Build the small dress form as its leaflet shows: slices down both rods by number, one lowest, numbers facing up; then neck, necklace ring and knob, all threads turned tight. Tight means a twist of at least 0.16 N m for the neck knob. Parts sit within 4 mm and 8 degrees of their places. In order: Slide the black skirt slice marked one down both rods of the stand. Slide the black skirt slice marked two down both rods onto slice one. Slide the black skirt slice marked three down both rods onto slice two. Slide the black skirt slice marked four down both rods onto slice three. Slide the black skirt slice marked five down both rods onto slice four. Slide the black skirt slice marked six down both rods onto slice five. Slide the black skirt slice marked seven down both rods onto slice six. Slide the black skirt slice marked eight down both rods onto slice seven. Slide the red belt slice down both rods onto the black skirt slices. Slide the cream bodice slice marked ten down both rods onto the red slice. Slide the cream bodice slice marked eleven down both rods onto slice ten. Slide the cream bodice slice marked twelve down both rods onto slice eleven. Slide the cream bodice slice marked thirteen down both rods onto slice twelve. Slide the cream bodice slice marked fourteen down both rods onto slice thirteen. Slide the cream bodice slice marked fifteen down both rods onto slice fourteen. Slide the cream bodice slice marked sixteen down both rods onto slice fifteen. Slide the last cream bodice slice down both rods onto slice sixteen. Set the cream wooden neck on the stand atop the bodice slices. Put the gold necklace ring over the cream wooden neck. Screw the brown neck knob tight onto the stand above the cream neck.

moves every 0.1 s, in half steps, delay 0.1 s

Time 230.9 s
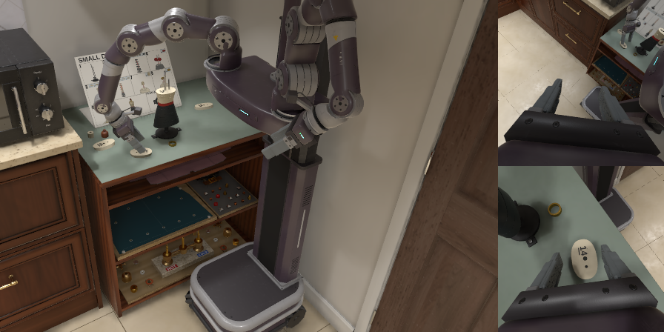C535 R410761642553584513524500403073e410650636 L522664505432570523532500595069e551570534

R507534498
R503522500
R501510501
R501504501
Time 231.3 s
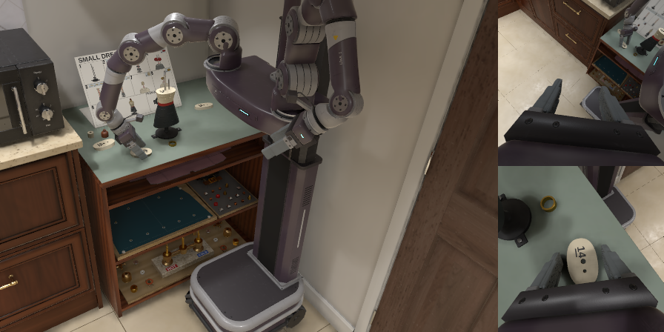C535 R411767642553584513524500403073e411657636 L523664505432570523532500595069e551570534

hold
hold
R501502501500500500460
R501500501500500500460
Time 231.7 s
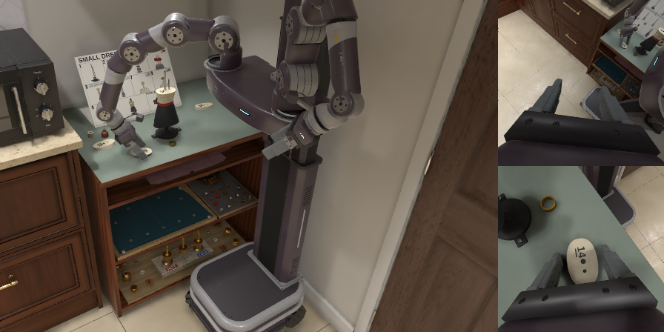C535 R411767642553584513524500403071e411657636 L523664505432570523532500595069e551570534

R504500501500500500460
R504500501500500500490
R504500501499500499490
R503502500499500499490
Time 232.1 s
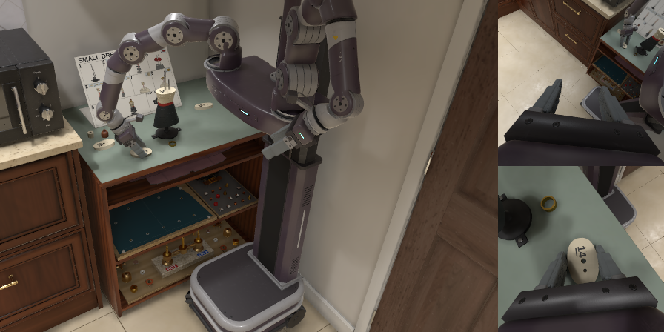C535 R411767642553584514524501403056e411657635 L522664505432570523532500595069e551570534

hold
hold
hold
hold
R503480503
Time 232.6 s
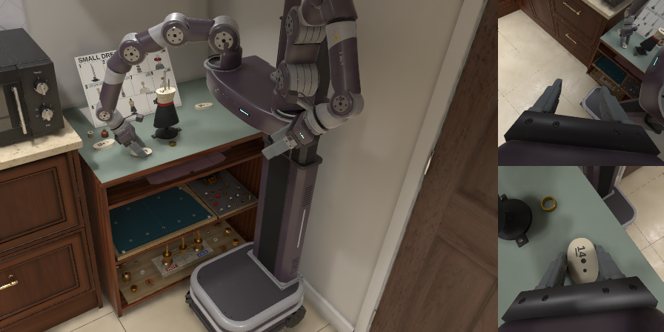C535 R411767642553584514524501403056e411657635 L523664505432570523532500595069e551570534

R503460503497502500500
R504448504499512499500
R506444505501524499500
R509444508501534499500
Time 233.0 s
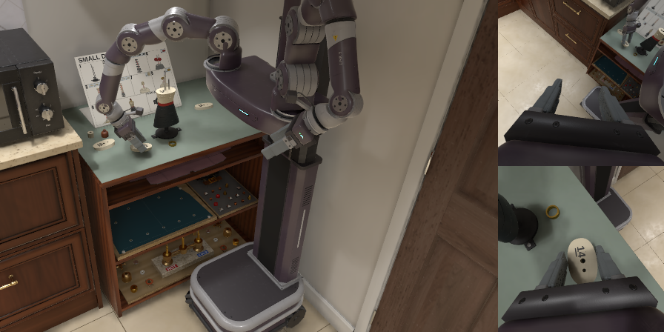C535 R412759643553584510518500402055e410650637 L522664505432570523532500595069e551570534

R512448508500536497500
R512452508500538497500
R510456510500538497500
R510458510501538499500
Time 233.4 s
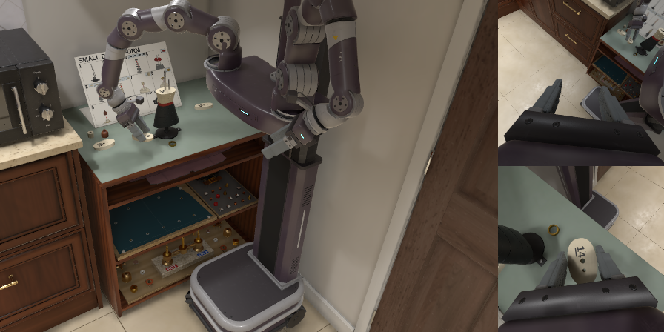C535 R413748644555584496492500400055e410639644 L522664506432570523532500595069e551570534

R510458510501540499500
R510460510500538497500
R510460510500538497500
R510460510500538500500
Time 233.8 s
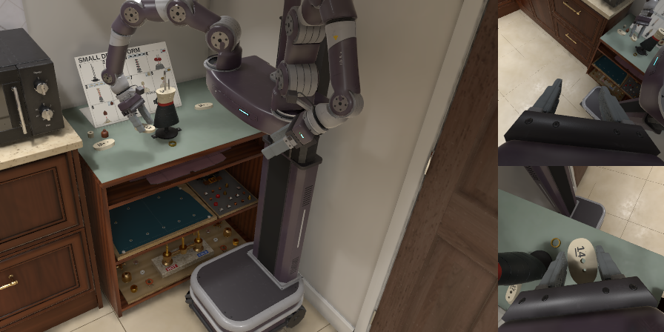C535 R415740646552583480463501407055e412630652 L522664506432570523532500595069e551570534

R510460510500538500500
R510460510500538497500
R509460511500538497500
R509460511501538499500
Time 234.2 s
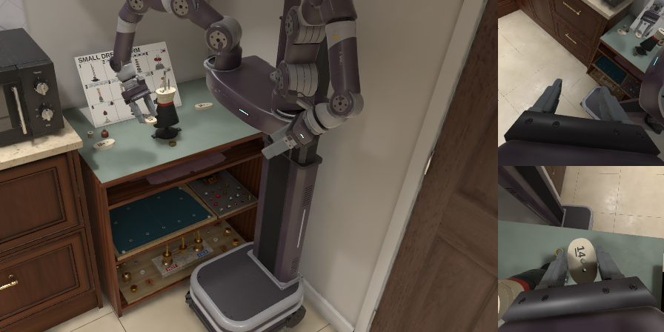C535 R417732649545583467439502421055e416621659 L523664506432570523532500595069e551570534

R509460511501538499500
R507460510500536500500
R506460511500536500500
R506460514500538497500
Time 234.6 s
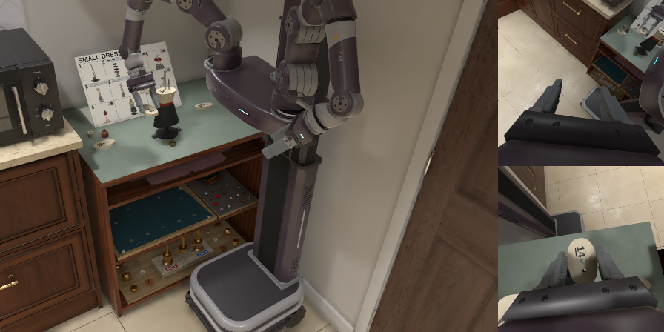C535 R418723651534583456419502441055e422613666 L522664506432570523532500595069e551570534

R506462514500538497500
R507462512500538500500
R509460514500536500500
R508458515501536499500
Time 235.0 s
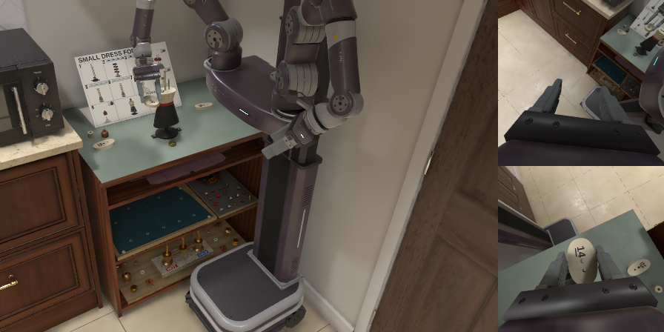C535 R420715654520583448406502467055e429604671 L522664506432570523532500595069e551570534

R508460515501538499500
R508460515499538499500
R508460518499538499500
R506460520500536500500
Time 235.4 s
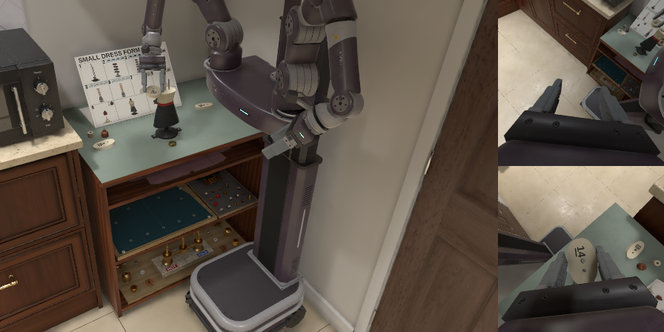C535 R421706658506583444400503495055e438596674 L523664506432570523532500595069e551570534

R506462520500536500500
R506464520501538499500
R508464521501538499500
R508464524500538500500
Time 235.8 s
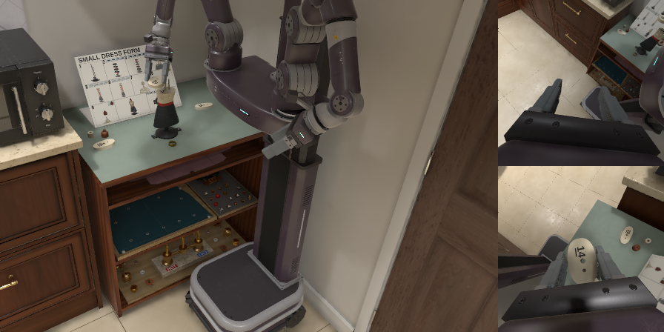C535 R422698663490583446403503523055e448588675 L523664506432570523532500595069e551570534

R508466524500536500500
R508470527500536500500
R507474531500536500500
R507480534500538500500
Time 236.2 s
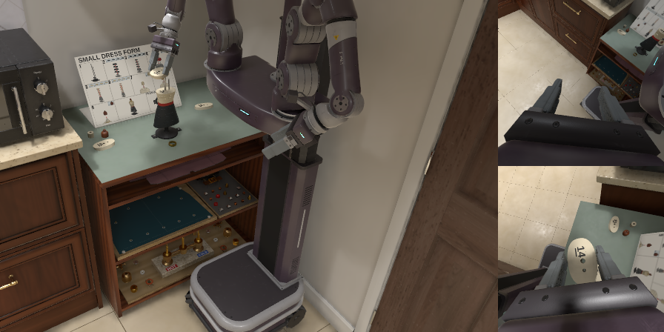C535 R424691669475583451413503549055e457582674 L523664506432570523532500595069e551570534

R505484538501538499500
R507488539501538499500e524486506 Le500502500
R507492539501536499500
R505500530501526501500
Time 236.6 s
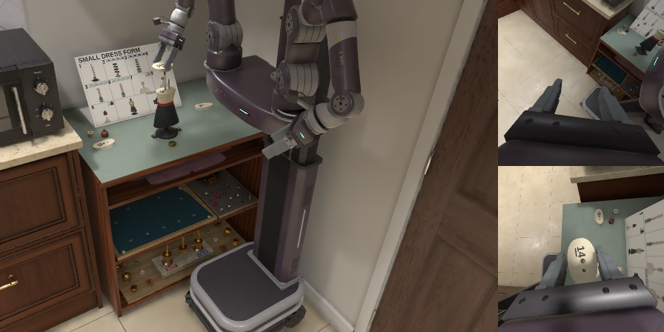C535 R426688677462583460430503572055e463578675 L523664506432570523532500595069e551570534

R503506517500514500500
R503522511501510499500
R503536511501510499500
R502526507
